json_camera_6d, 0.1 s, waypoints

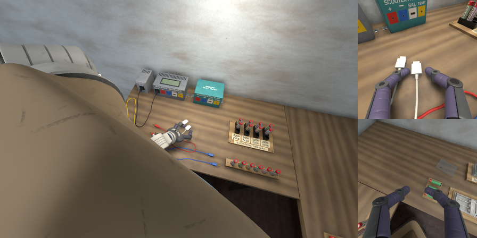R 559 322 382, 64 34 69, 11 85 -51, 31, tips 0 -24 146, 0 24 146. L 45 57 758, 55 -20 81, 73 58 -36, 32, tips 0 25 146, 0 -24 147. Base. Head 49 59. Camera 1512, 0 -52 -86
{"right": {"position": [0.559, 0.322, 0.382], "rotation": [0.762, -0.404, -0.506, 0.110, 0.851, -0.513], "gripper": 0.031, "thumb": [0.000, -0.024, 0.146], "index": [0.000, 0.024, 0.146]}, "left": {"position": [0.045, 0.057, 0.758], "rotation": [0.402, -0.787, -0.468, 0.729, 0.585, -0.357], "gripper": 0.032, "thumb": [0.000, 0.025, 0.146], "index": [0.000, -0.024, 0.147]}, "base": [0.000, 0.000, 0.000], "head": [0.847, 1.028]}

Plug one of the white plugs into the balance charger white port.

{"right": {"position": [0.559, 0.321, 0.383], "rotation": [0.762, -0.404, -0.506, 0.110, 0.851, -0.514], "gripper": 0.031, "thumb": [0.000, -0.023, 0.146], "index": [0.000, 0.024, 0.146]}, "left": {"position": [0.044, 0.057, 0.758], "rotation": [0.401, -0.790, -0.465, 0.735, 0.580, -0.352], "gripper": 0.022, "thumb": [0.000, 0.020, 0.146], "index": [0.000, -0.019, 0.147]}, "base": [0.000, 0.000, 0.000], "head": [0.846, 1.028]}
